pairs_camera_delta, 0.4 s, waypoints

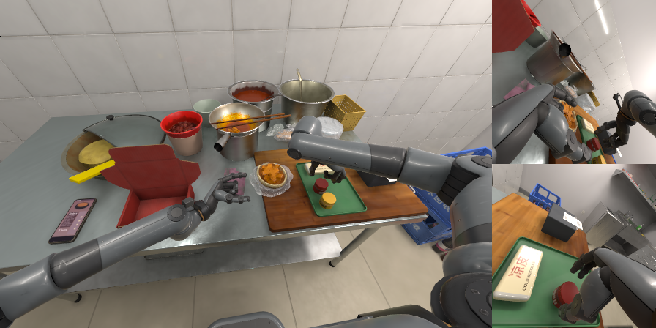R 288 43 686, 0 69 72, 96 20 -19, 62, tips 17 8 123, 27 86 124, 6 86 124, -13 41 67. L -7 76 602, 99 -9 7, 11 63 -77, 53, tips 16 1 123, 28 -93 125, 6 -43 74, -13 -40 66. Base. Head -8 46. Camera 628, 0 -69 -72

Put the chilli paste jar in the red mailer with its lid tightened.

R: position x=+1 y=-1 z=-3 rotation rx=-0.2 ry=-31.3 rz=-32.5 grip=+1 thumb thumb_x=+0 thumb_y=+0 thumb_z=+0 index index_x=+0 index_y=+0 index_z=+0 middle middle_x=+0 middle_y=+1 middle_z=+0 ring ring_x=+0 ring_y=+0 ring_z=+0 | L: position x=+0 y=+0 z=+0 grip=+1 thumb thumb_x=+0 thumb_y=+0 thumb_z=+0 index index_x=+0 index_y=+0 index_z=+0 middle middle_x=+0 middle_y=+0 middle_z=+0 ring ring_x=+0 ring_y=+0 ring_z=+0 | base forward=+0 left=+0 turn_left=+0.0
